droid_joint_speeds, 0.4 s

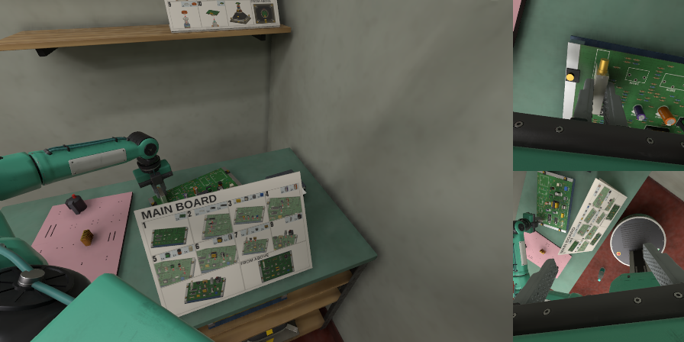R joints 146 5 -95 61 -38 103 -111, 459 76 1499, 8 18 -98, -4 -98 -19, 110. L joints 45 83 -61 92 84 -75 72, 483 613 850, 0 0 -100, 89 -45 0, 13. Torso joints 643. Base. Camera 130 42 1443, 68 35 -65, 45 -89 0

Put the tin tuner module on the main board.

[0.00, 0.00, 0.00, 0.00, 0.00, 0.00, 0.00, 0.00, -0.02, -0.02, -0.01, -0.02, -0.01, 0.03, 0.00, 0.95, 0.000, 0.000, 0.000, 0.000]
